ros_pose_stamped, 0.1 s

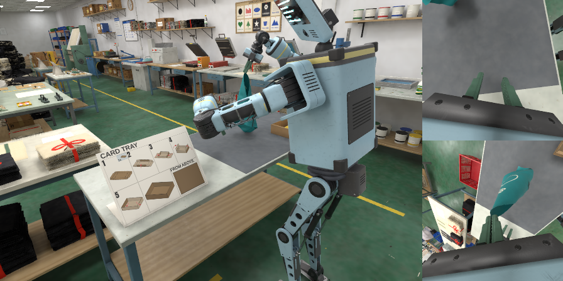R 563 -105 1241, 34 30 -89, -76 -47 -45, 1. L 478 180 953, 0 -43 -90, -93 34 -16, 40. Base. Camera -525 1073 1474, 71 -58 -40, -64 -76 -5
right_pose: {position: {x: 0.5632, y: -0.1050, z: 1.2406}, orientation: {x: -0.854, y: 0.464, z: -0.082, w: 0.220}}
right_gripper: {position: 0.0013}
left_pose: {position: {x: 0.4776, y: 0.1804, z: 0.9526}, orientation: {x: 0.547, y: -0.808, z: 0.183, w: 0.121}}
left_gripper: {position: 0.0403}
base: {forward: 0.0000, left: 0.0000, turn_left: 0.000}

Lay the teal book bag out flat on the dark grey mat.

right_pose: {position: {x: 0.5589, y: -0.1055, z: 1.2407}, orientation: {x: -0.784, y: 0.580, z: -0.017, w: 0.223}}
right_gripper: {position: 0.0002}
left_pose: {position: {x: 0.4774, y: 0.1806, z: 0.9525}, orientation: {x: 0.547, y: -0.808, z: 0.183, w: 0.121}}
base: {forward: 0.0000, left: -0.0002, turn_left: 0.000}
